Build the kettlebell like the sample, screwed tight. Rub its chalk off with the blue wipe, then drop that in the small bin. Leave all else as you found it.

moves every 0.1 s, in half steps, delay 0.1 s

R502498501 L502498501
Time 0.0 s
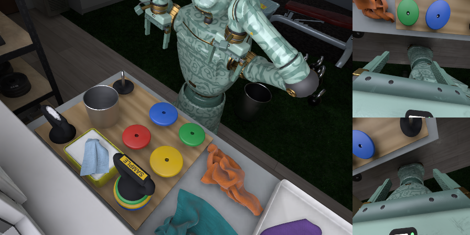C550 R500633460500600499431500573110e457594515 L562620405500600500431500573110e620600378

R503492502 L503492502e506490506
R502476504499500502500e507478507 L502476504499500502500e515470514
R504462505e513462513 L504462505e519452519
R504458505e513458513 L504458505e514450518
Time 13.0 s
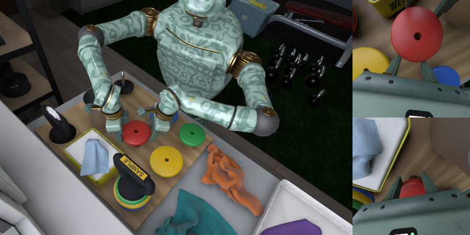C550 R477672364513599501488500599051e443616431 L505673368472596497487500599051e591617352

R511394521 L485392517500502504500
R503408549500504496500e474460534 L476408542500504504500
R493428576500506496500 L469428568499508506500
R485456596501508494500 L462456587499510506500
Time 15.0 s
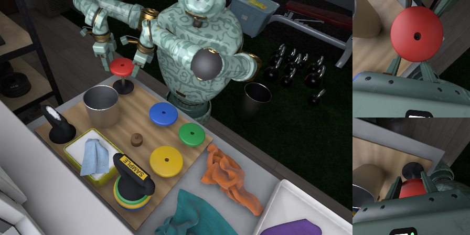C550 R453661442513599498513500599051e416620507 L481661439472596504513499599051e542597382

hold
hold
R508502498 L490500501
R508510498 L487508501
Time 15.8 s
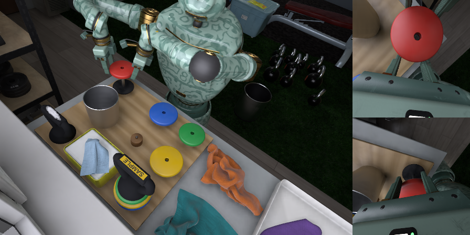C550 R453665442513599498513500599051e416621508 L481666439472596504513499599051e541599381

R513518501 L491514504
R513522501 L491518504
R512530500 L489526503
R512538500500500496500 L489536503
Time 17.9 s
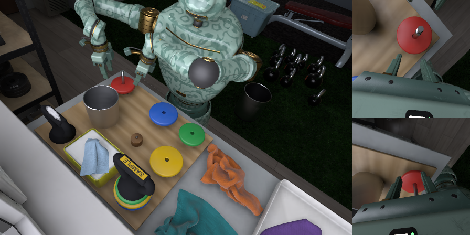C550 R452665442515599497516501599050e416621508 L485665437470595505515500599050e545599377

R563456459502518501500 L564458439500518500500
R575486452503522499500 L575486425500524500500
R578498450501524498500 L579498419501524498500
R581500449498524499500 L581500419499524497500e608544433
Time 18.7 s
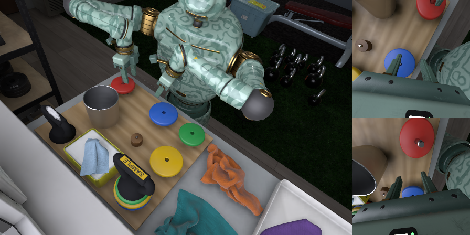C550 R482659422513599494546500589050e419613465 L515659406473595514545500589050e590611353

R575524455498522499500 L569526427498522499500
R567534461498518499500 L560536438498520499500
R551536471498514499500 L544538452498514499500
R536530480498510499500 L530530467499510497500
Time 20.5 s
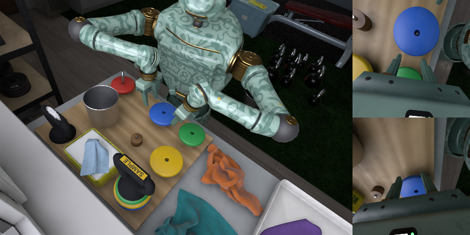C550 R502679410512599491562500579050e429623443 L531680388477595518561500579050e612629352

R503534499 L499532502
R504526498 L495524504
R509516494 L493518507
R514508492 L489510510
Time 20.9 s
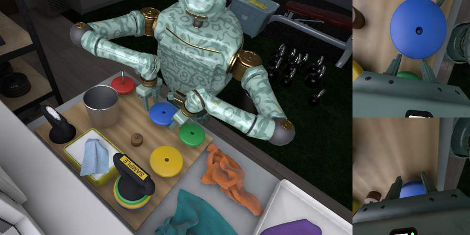C550 R503684409512599491562500579050e430627442 L530685389476595518561500579050e611633352

R514502492 L488502511
R510498492 L489498510
R510498492
hold
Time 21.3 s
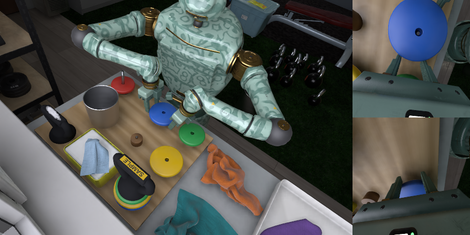C550 R504685409511599492562499579050e432627441 L530685389478596517562500578050e609633352

hold
R509480494 L489482510
R509462494 L490462508
R509434494 L492432509
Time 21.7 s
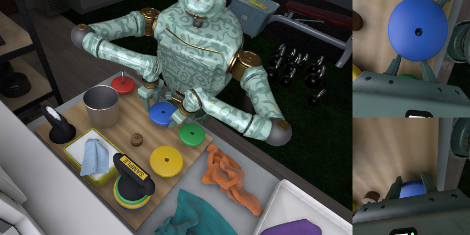C550 R504681409511599493562499579050e432625440 L529681389478596518562500578050e608631352

R510414495 L493414512
R504404498495498497500 L487404518502496504500
R491404504495496497500 L477406526503494507500
R468420518496488495500 L458422545503488507500
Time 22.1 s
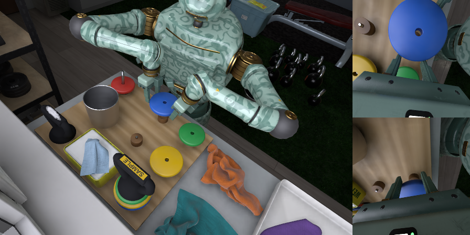C550 R502664410510599493560500580050e431614443 L528665390478596517561500580050e606618352

R447444533496482495500 L438446565502482504500
R431470542496480495500 L423470577502478504500
R428484544496478495500 L421484581501476506500
R428490544498478496500 L421490581503476507500
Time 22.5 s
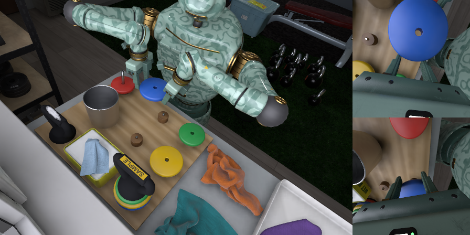C550 R486658419512599494548500588051e421612462 L515659404476596513548500588051e587607354

R429490545498480496500 L420490580503478507500
R428492547498480496500 L419490581501478506500
R430492548498478496500 L419490581501478506500
R431492546498480496500 L420490580503478507500
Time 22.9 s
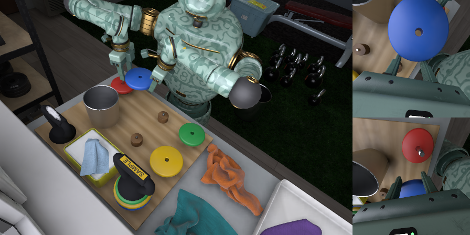C550 R469658430513599496532499595051e415615485 L500659420475596508532500595051e564599364

R434492546498480496500 L419490577502478508500
R437492543498482496500 L424490573502480508500
R444494541498484496500 L430490567500482507500e432488564
R465506530499490497500 L446500549501488506500
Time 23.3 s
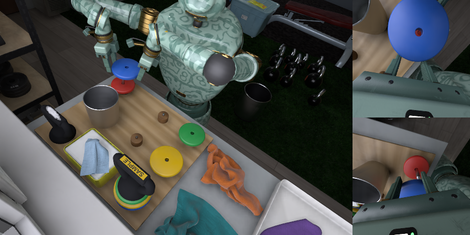C550 R453658440514599497516500599051e415619504 L485659435473596504517501599051e547594378

R483514515499496497500 L466510528501494506500
R501508506 L482506514502498508500
R508498503501502498500 L489494507
hold
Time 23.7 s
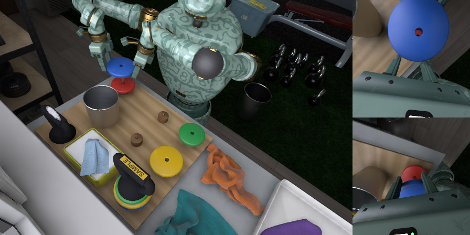C550 R450661442513599498513500599051e416621508 L482662438472596503513500599051e543596381

hold
R513500501 L494494506
R518508502 L496498507
R518512502 L494502506
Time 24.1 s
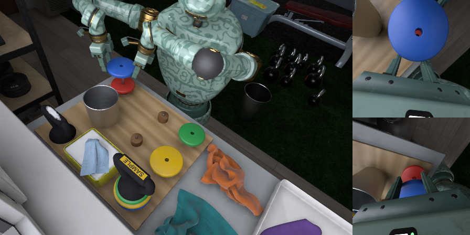C550 R450663442513599498513500599051e416621508 L482663438472596503513500599051e543596381

R513510501 L491504506
R513512501 L490508505
R512514500 L490510505
R513516499 L488514504
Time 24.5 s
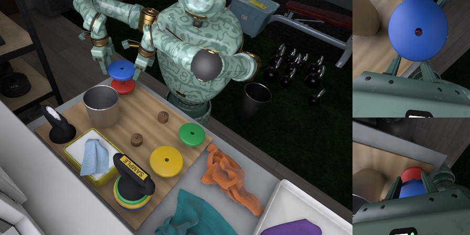C550 R450667442512599498513500599051e416622509 L483667438472596504513500599051e542598381

R513522499 L491520504
R513532501 L490528505
R513540501 L490536505
R512542500 L488540504
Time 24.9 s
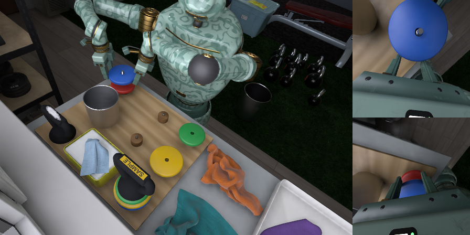C550 R451675442512599498513500599051e416625510 L483675438472596504513500599051e540602381

R512540500 L489538503
R512530500 L489528503
R512518500 L489516503
R513504499 L489502503
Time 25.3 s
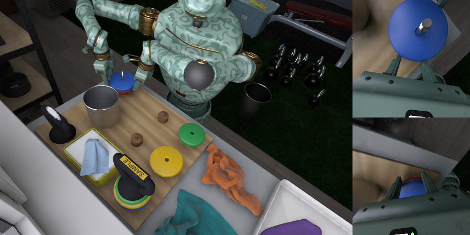C550 R451683443513599498514500599051e416627510 L483683438472596504514500599051e539607380

L489494503500500504500
hold
hold
R502498501 L499492502
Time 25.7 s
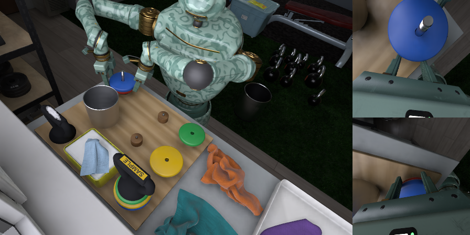C550 R451683443513599498513500599051e416627510 L483683439472596503514501599050e538607381

R492494502 L509488501
R487470501 L514466500
R492440502 L510440499
R497412501e499472502 L507412500
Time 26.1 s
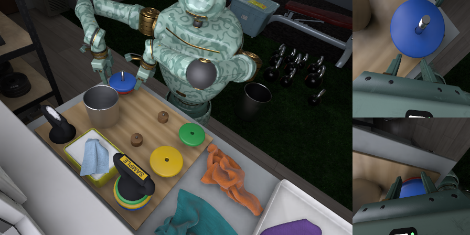C550 R449677443514599498514500599050e416626511 L485676438470595504514500599050e541602380

R502398497 L507398497
R514400481 L513400480
R526412458 L525412457500502500500
R540440433500502500500 L539442430502504501500
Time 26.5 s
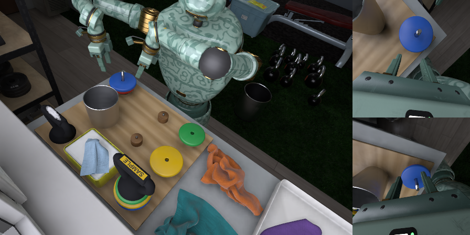C550 R452654436514599498515500599050e415618503 L489654431470595504515500599050e551591377

R550470416500504500500 L550470413
R556488407500504500500 L553490404500504500500e585526435
R557496406500504500500 L554498402498504499500e589536437
R557500406498504499500 L555502400498504499500e594536448
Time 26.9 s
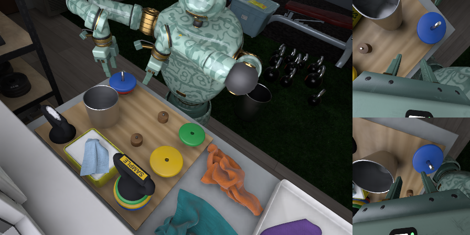C550 R462652419514599498517500598050e416612479 L498651413470595505517500599050e570596363

R557500406498504499500 L555502400
R557500406 L554502402501504498500
R557500406497504501500 L554500402
R557500406 L555502400498504499500
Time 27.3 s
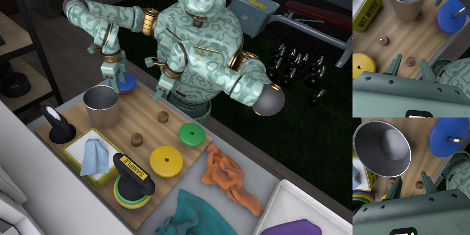C550 R474652398514599497520500598050e424610456 L510652391470595507520500598050e591604355

R554500406498504499500 L554502402
R555500405498504499500 L554502402498502499500
R557500406497504501500 L554502402500504500500
R556506407497504501500 L553504404
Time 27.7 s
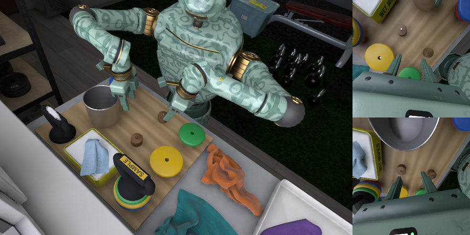C550 R486652377515599497523499597050e438608437 L522652369470595507523500597050e609611354

R553512411497504501500 L552510405498502499500
R549524415 L547524409498504499500
R545538420497502501500 L544538419
R540550428498504499500 L538548427497502501500
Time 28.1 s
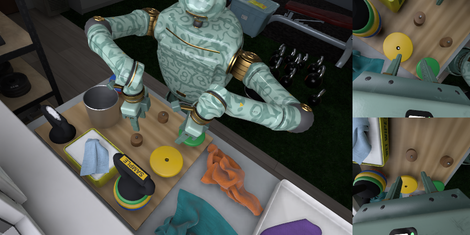C550 R496657358514599497525499597050e455611424 L533658349471595508525499597050e619618355

R535554440 L535554437497502501500
R526550455497502501500 L526548455
R516540470 L516536470
R507522485 L507518485
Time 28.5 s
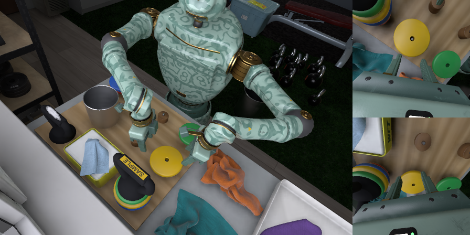C550 R502668348515599496527500596050e467617417 L539668339471595508526500596050e623625356

hold
hold
hold
hold
hold
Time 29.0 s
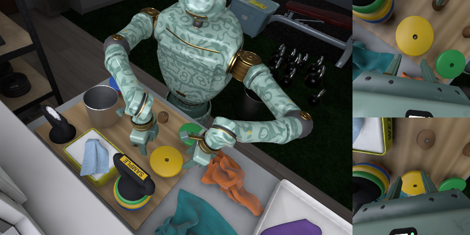C550 R502669347514599496527500596050e468618417 L539669338471595508526500597050e624625356

hold
L500496504
hold
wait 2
R504520500 L503522499
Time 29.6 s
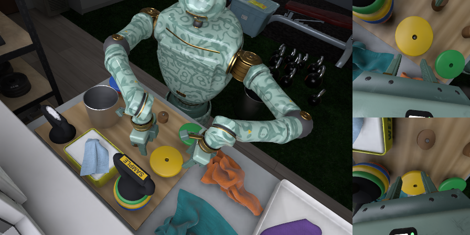C550 R502669347514599496527500596050e468618417 L539669338471595508526500597050e624625356

R507540500 L506546499
R506550499 L508554498501502498500
R503550499 L507550500
R504542500 L503542502
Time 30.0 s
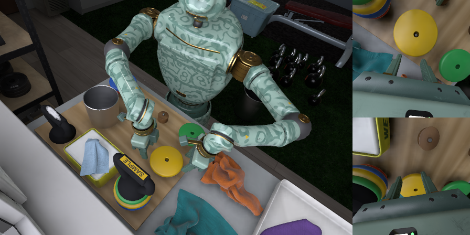C550 R503677347514599496527500596050e468624416 L540678338472596508527500596050e625630356

R504532500 L501534503
R507524500 L496524502
R511516497 L488516504
R517506496 L482506506
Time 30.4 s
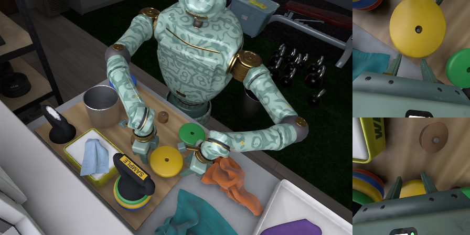C550 R505685347514599496527500596050e470627415 L539686339472596508527500596050e624633356

R518500497 L482500506
L486498508
R515498498 L486498508501500503500
hold
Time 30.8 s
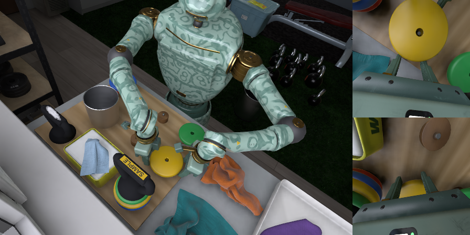C550 R506685347513599496526500597051e471627415 L538686338473596507527500596051e622633356

hold
R515482498 L487480509
R515460498 L486458510
R514428500 L486428510
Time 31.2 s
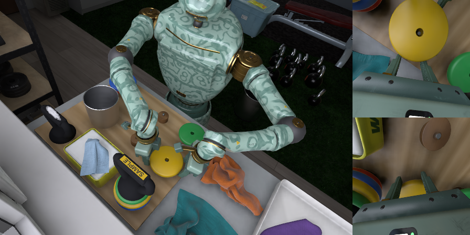C550 R506684346513599497526500597051e471625415 L538685338474596507526500596051e622632355

R515406502 L486406515
R513396506 L486396519e496450500
R508398514 L479396527
R493412538500502496500 L465410552
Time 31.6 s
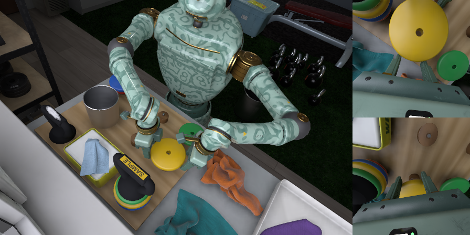C550 R505666347512599496525500597051e471614416 L538667339474596507526500597051e621622355

R478432562500500496500 L452430576501500506500
R467458579499500494500 L443458594501498506500
R463476585499500494500 L438480603
R463486590499500494500 L439490606501500506500
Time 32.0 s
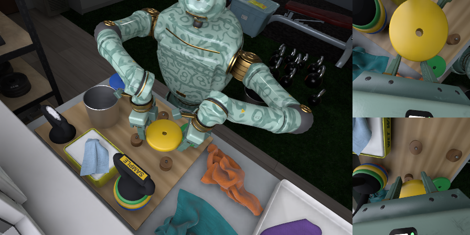C550 R497656361512599496524501597051e452608426 L530656353474596506524500597051e614616354

R463488590500500496500 L440490607503498507500
R463488590501500494500e426510562 L442490605
R461488589501500494500e430512567 L440490604502500504500
R459488588500500496500 L440490604502498504500
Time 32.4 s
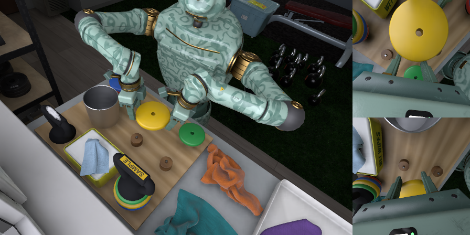C550 R486656380513599497521500598051e434609441 L519656373473596506521500598051e602610353

R459490588499500497500 L440490604
R461490589499500494500 L443490603501500506500
R461490589499500494500 L444490602501500506500
R459490588500500496500 L443492603501500506500
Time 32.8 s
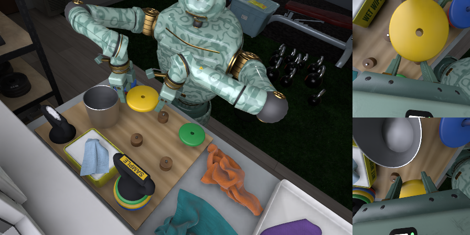C550 R474656402513599497518500598051e422611459 L506656396473596505518500598051e584604356

R458490587499500497500 L442492601501498506500
R458490587499500497500 L442490601
R457490588500500496500 L442490601501500506500
R458490587500500496500 L445490600500500504500
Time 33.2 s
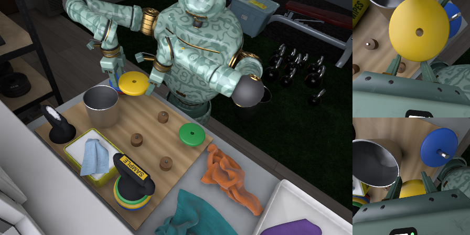C550 R464655419513599497516500599051e416613481 L497656413473596505516500599051e564597365

R458492587501500498500 L445490600500500504500
R460496583501500498500 L447494596501500506500
R465504575499500497500 L451500585
R479516548 L467514557500502507500
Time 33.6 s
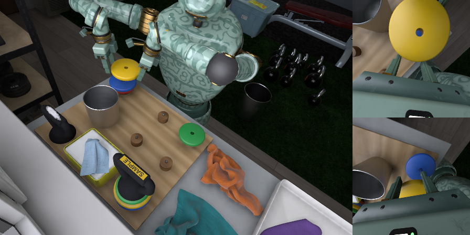C550 R454656437514599498513500599051e415618503 L486657433473596504513500599051e547593379

R495524523 L481522531
R504516505 L492512514
L493498507
hold
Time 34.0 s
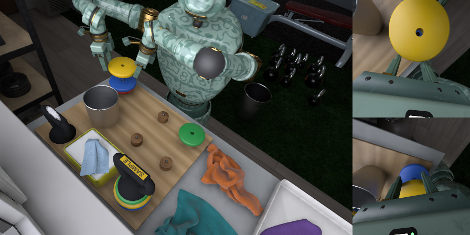C550 R451661442514599498513500599051e416620508 L483662438472596503512500599051e544595381

hold
hold
R508502498 L490496505
R507510500 L487500506
